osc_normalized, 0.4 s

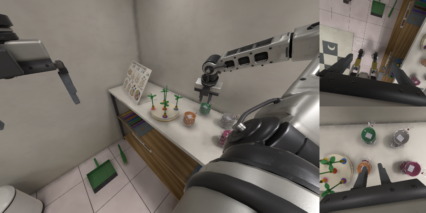R 281 -585 199, 7 -33 -94, -98 -22 0, 30. L 406 -14 369, 0 0 -100, 0 -100 0, 110. Base. Head -45 35. Camera 105 -62 501, 58 -58 -57, -71 -71 0

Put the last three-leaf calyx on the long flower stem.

[-0.004, 0.000, -0.002, 0.000, 0.000, 0.000, 0.46, 0.000, 0.000, 0.000, 0.000, 0.000, 0.000, -1.00, -0.407, 0.000, -0.005, 0.000, 0.000]
